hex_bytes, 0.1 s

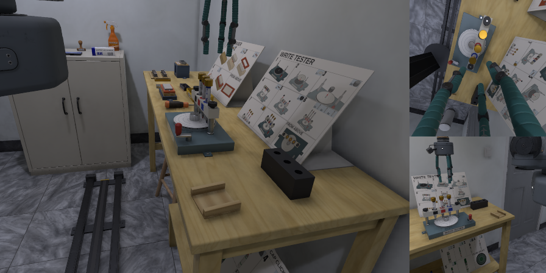R 44 73 761, -1 100 0, 19 1 98, 60. Base. Camera 348, 2 42 91, 100 -6 0

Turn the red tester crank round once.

done
